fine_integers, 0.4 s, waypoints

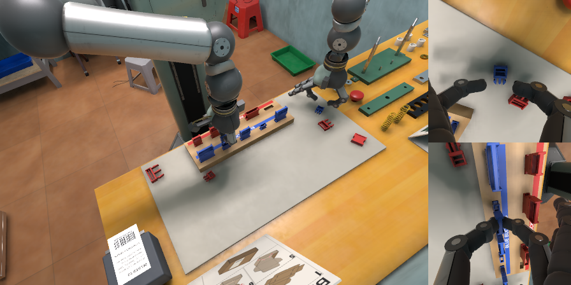R 456 -73 97, -17 1 -99, -99 0 17, 0, tips 0 -7 143, 23 79 145, 0 6 146, -23 87 142. L 480 288 46, 0 1 -100, 91 40 1, 32, tips 0 26 129, 23 -101 131, 0 -24 131, -23 -102 129. Base. Camera 841 -244 646, -56 20 -80, 48 87 -12
45602,-7343,9701,21377,-21372,-1974,0,0,-699,14320,2303,7894,14489,0,613,14566,-2303,8669,14154,48040,28825,4571,-17139,-26319,-138,3229,0,2571,12873,2303,-10115,13055,0,-2429,13064,-2303,-10230,12933,0,0,0

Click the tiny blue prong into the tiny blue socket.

45419,-7273,9461,21503,-21312,-2035,0,0,1917,12563,2303,7884,14497,0,-3609,11200,-2303,8899,13997,48222,28872,3223,-17147,-26313,-144,3233,0,2568,12891,2303,-10298,12940,0,-2443,13062,-2303,-10223,12940,-20,-43,-5
